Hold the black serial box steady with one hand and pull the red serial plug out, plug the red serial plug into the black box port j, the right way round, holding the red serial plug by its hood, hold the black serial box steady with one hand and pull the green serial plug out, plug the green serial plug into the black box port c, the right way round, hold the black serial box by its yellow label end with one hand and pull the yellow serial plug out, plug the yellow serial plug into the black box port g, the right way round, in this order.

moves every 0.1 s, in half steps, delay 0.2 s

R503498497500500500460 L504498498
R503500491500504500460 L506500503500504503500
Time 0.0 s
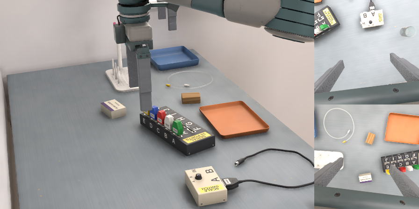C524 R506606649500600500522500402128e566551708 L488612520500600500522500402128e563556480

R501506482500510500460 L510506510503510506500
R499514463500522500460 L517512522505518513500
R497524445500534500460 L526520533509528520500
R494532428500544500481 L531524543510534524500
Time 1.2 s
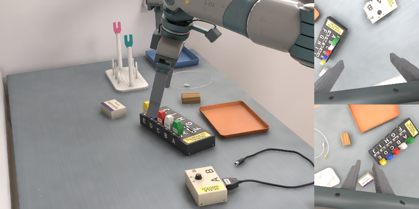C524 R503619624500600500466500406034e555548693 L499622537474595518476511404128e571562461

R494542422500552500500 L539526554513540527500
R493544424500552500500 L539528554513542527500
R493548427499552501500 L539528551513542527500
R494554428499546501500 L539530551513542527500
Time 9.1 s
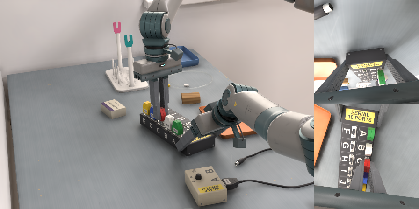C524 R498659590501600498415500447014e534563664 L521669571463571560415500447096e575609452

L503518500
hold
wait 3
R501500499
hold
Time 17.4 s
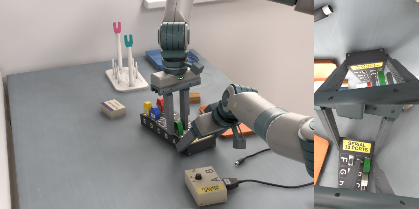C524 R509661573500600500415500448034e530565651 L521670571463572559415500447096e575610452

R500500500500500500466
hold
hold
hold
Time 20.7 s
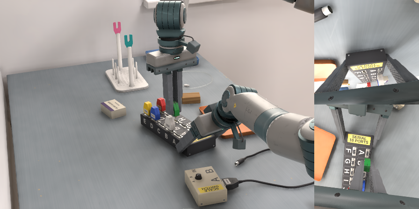C524 R505647579500600500415500448014e533559659 L521670571463572560415500447096e575610452

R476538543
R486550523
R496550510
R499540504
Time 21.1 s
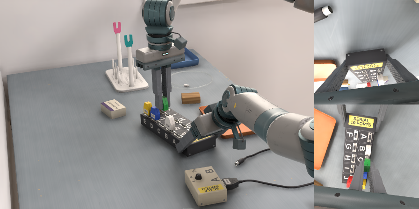C524 R499651589500600500415500448014e534563664 L521670571463571559415500447096e575610452

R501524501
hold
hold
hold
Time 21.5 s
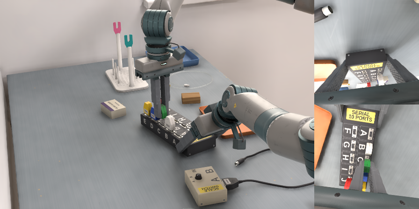C524 R499657590500600500415500448014e533565664 L521670571463572559415500447096e575610452

hold
R501500499
R501504499499500499500
R501506499
R503508500
R501510501
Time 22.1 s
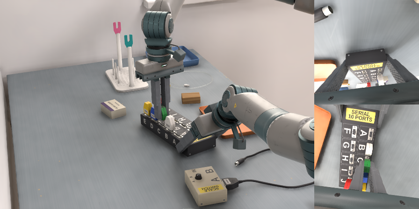C524 R499658590500600500415500448014e533566664 L521670571463572559415500447096e575610452

R501514501
R501518501
R501520501
R500522500
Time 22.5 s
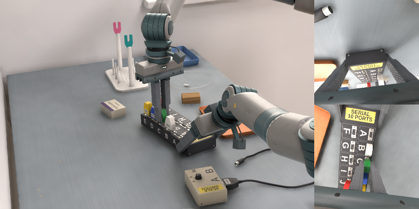C524 R499660590501600500415500448014e533567664 L521670571463572559415500447096e575610452

R500526500
hold
hold
R500510503
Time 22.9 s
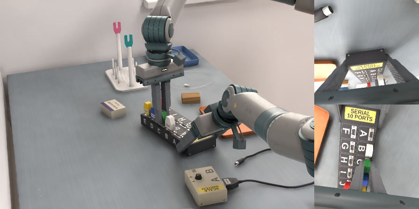C524 R499661590500600500415500448014e532568664 L521670571463572559415500447096e575610452

R501502501
R501498501
R500494500
Re500494494
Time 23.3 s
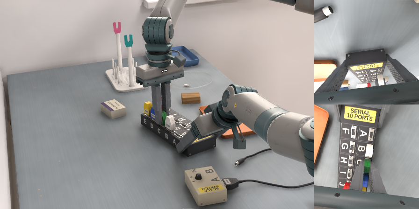C524 R499662590500600500415500448014e532569664 L521670571463572559415500447096e575610452

hold
hold
hold
hold
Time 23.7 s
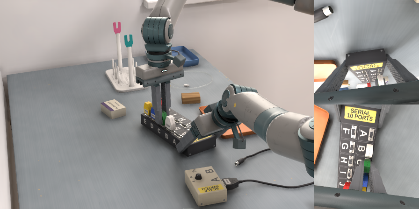C524 R499662590501600500415500448014e532568664 L521670571463572559415500447096e575609452

R501494501500500500520
R501494501
hold
hold
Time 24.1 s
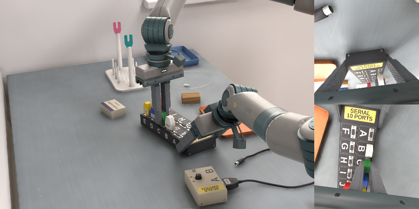C524 R499661590500600500415500448033e533567664 L521670571463572559415500447096e575610452

R501496501
R501486501
R500466500
R501446501
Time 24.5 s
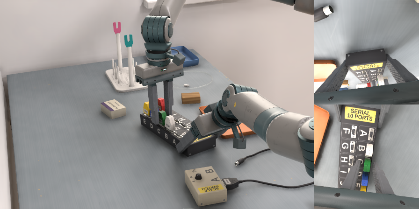C524 R499660590501600500415500448034e533567664 L521670571463572559415500447096e575610452

R495438511
R485444527
R470462552
R458478573501500501500e514498538
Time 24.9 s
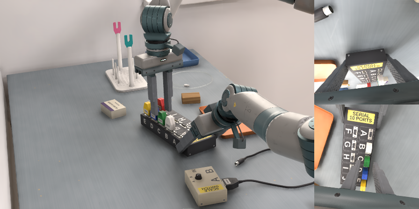C524 R498652591500600500415500448034e534563666 L521670571464572559415500447096e574609452

R452496582e514506541
R456512575e509514534
R467532555e503524523
R482552533e496534510
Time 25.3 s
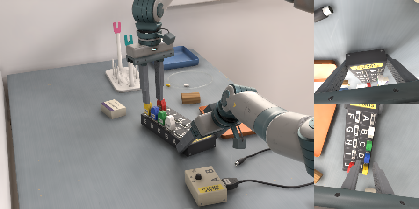C524 R492650601500600500415500448034e536563671 L521670571464572559415500447096e575609452

R492558514e491532497
R499552504
R500534500
R501518501
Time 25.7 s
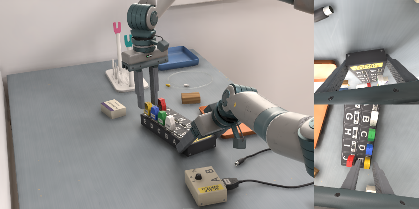C524 R489658607500600500415500447034e536568674 L521670571463572559415500447096e575609452

hold
hold
hold
hold
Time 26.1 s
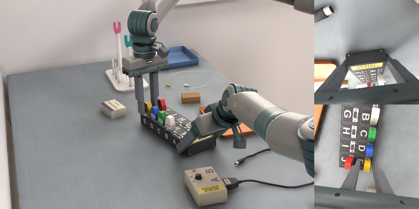C524 R489661607500600500415500448034e536569674 L521670570463572559415500447096e575609452

R501500499500500500466
hold
hold
hold
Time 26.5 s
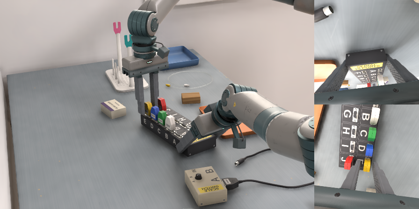C524 R489661607500600500415500448019e536569674 L521670570464572559415500447096e574609452

R501496501494500497500 L500512503
R501494501484500490500 L500514503498500496500
R501492501486500492500 L500516503
R500490500500500500500
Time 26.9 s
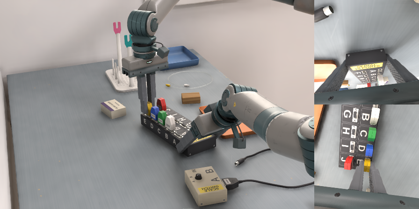C524 R489661607502600498415500447014e536570675 L521670570464572559415500447096e574609452

R501490499516500510500
R501490496527500518500 L501516501498498496500
hold
R501490499501500501500
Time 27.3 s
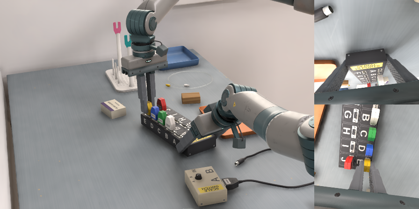C524 R489661607499600502415500447014e535569673 L521670571464572559415500447096e575609452

R500492500483500489500
R500492503471500484500
R500492503
R501490501497500500500e500492497
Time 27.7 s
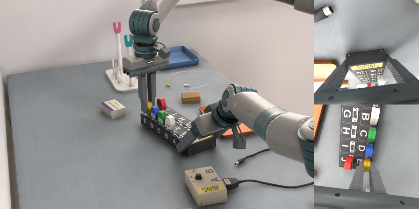C524 R489660607500600501415500448014e535569673 L521670571463572559415500447096e575609452

R501490499516500510500e492474470 L501516501
R503490497529500516500 L501516501
hold
R501500501503500500500
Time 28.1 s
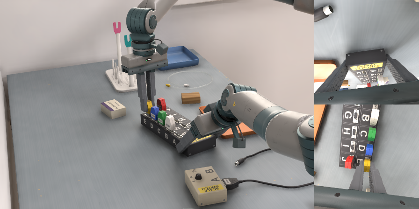C524 R488659607499600501415500447014e536568673 L521670571464573558415500447096e574609453

R500498503490500493500
R499500504487500493500
hold
hold
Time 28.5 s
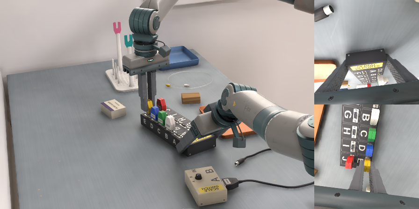C524 R489659607499600501415500447014e536568673 L521670570464573558415500447096e574609453

hold
R503490500
R503478500
R503454500
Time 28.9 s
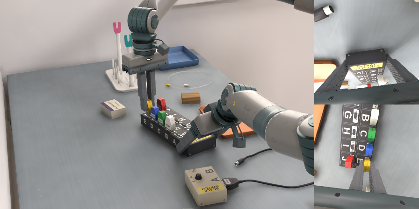C524 R488659607500600500415500447014e536568674 L521670570464573558415500447096e574609453

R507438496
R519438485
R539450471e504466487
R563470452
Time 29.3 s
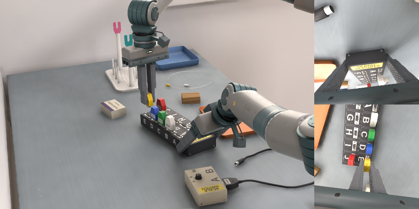C524 R490651606499600500415499447014e537565675 L521670570464573558415500447096e574609453

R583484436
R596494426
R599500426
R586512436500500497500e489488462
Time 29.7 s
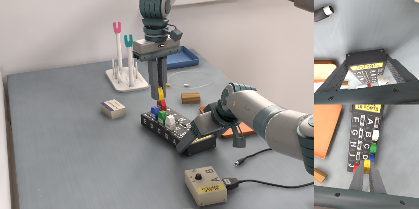C524 R499647599499600500415499447014e538561673 L521670570464573558415500447096e574609453

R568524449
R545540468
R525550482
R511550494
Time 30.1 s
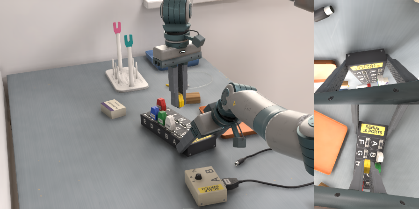C524 R513650588500600501415500447014e536559666 L521670570464573558415500447096e574609453

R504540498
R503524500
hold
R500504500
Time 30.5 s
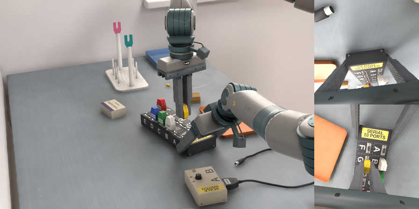C524 R514657587500600500415500447014e534562665 L521670570464573558415500447096e574609453

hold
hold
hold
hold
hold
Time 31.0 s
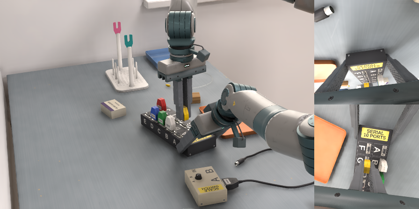C524 R514658587500600500415500447014e534563665 L521670570464573558415500447096e574609453

R500498503
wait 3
R501502499
R503506497
R503510497
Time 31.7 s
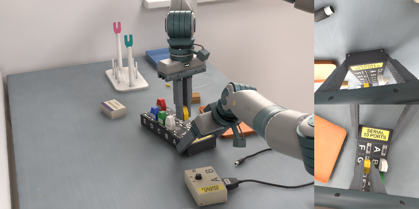C524 R514658587500600500415500447014e534563665 L521670570464573557415500447096e574609453

R501512499
R500512500
R500514500
R500518500
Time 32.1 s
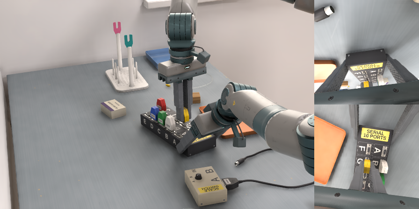C524 R514659587500600500415500447014e534564665 L521670570464573558415500447096e574608453

R501520501
R499522501
R499526501
hold
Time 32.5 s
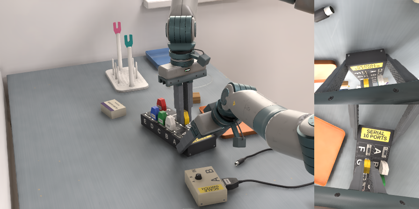C524 R514661587500600500415500447014e533565664 L521670570464573558415500447096e574608453

R500520503
R500510503 L500516506
R500504503
R500500503e501492499
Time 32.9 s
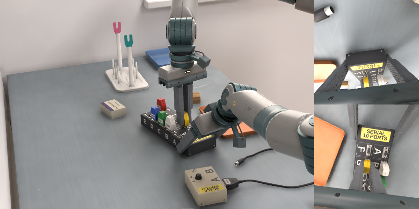C524 R514662587500600500415500447014e533566664 L521670570464573558415500447096e574609453

R500496503e501492496
hold
hold
R501496501
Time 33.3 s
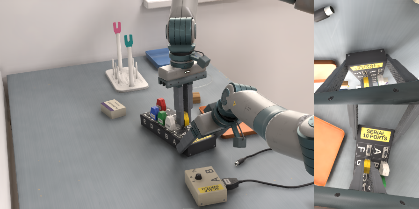C524 R514662587500600500415500447014e533565664 L521670570464573558415500447096e574609453

hold
hold
R500496500500500500520 L502506504
L502498504501500499532
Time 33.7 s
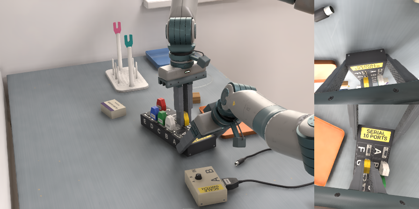C524 R514662587500600500415500447014e533564664 L521670570464574557415500447096e574609453

hold
R501498501
L503494500
R504496501 L504494498
